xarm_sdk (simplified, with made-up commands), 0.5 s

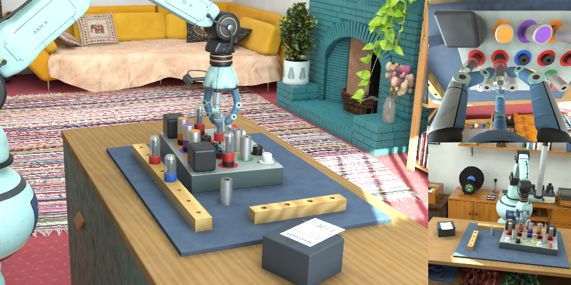R 595 44 165, 0 -1 -100, 58 81 -1, 23, tips 0 -18 146, 17 11 146, -16 10 146. Base. Camera -72 -1504 646, 37 88 -31, 92 -38 1
arm.set_servo_cartesian([595.3, 44.4, 164.9, -179.7, 0.2, 144.4])
arm.set_gripper_position(136)
arm.move_thumb(0.0, -18.4, 145.9)
arm.move_index(17.4, 10.7, 145.9)
arm.move_middle(-16.2, 10.4, 146.1)
base.move(0.0, 0.0, 0.0)

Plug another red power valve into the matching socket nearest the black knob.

arm.set_servo_cartesian([595.4, 44.9, 155.8, -180.0, 0.4, 144.4])
arm.set_gripper_position(46)
arm.move_thumb(0.0, 2.6, 134.8)
arm.move_index(-9.1, -5.2, 127.9)
arm.move_middle(10.8, -6.6, 128.2)
